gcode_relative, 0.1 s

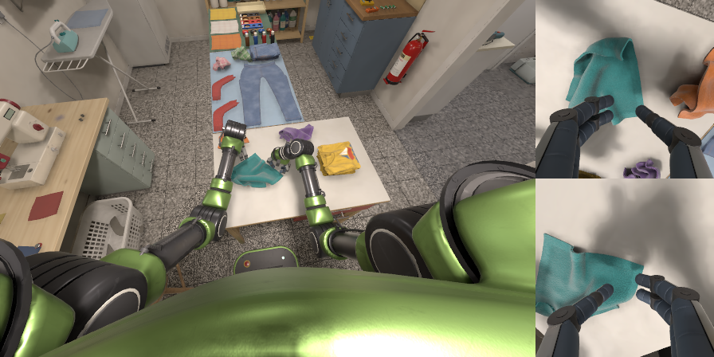R 545 -130 907, 8 6 -99, -48 -87 -9, 30, tips 0 -24 146, 12 23 146, -12 23 146. L 633 40 945, -5 -8 -100, 97 23 -7, 29, tips 0 24 146, 12 -23 147, -12 -23 147. Base. Head -9 63. Camera 97 -10 1697, 45 -7 -89, -15 -99 0

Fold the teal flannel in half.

T1 G91 G1 X0.0 Y0.0 Z0.0 A0.0 B0.0 C0.0 S29.7
T2 G91 G1 X5.8 Y-9.8 Z-5.5 A-0.3 B0.1 C-1.0 S29.4
